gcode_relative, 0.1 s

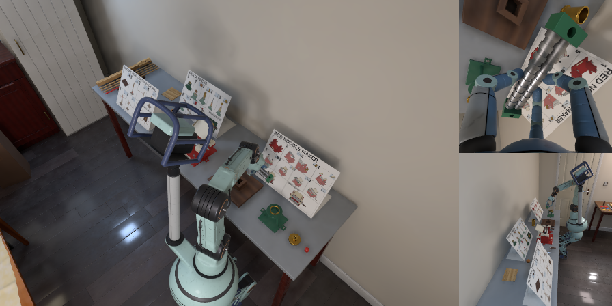R 374 112 248, 43 9 -90, 90 -3 42, 32, tips 0 -31 147, 15 13 144, -16 13 144. Base. Camera -340 -439 1396, 45 47 -76, 71 -70 -2

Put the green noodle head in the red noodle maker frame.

G91 G1 X0.0 Y0.0 Z0.0 A0.0 B0.0 C0.0 S17.0
M100 (base) -2.8 11.9 0.0
